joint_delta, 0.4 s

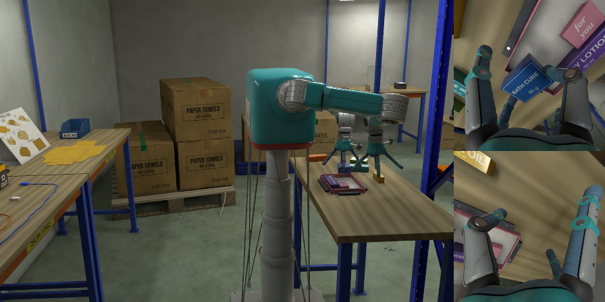R joints 76 39 -90 108 -110 74 16, 403 -125 98, 11 -4 -99, -30 -95 1, 94, tips 0 -54 123, 93 0 111, 0 54 123, -96 0 108. L joints 65 25 -82 110 -114 85 -5, 309 43 74, -1 1 -100, -23 -97 -1, 63, tips 0 38 123, 76 0 122, 0 -38 123, -84 0 118. Torso joints 567. Base. Camera -271 -1763 660, 3 96 -27, 100 -4 -3

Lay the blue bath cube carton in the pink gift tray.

R508523489478500461330501t500500500i503500497m500500500r500500500 L491406502462465530668486t500489498i500500500m500515497r499500500 B500500500
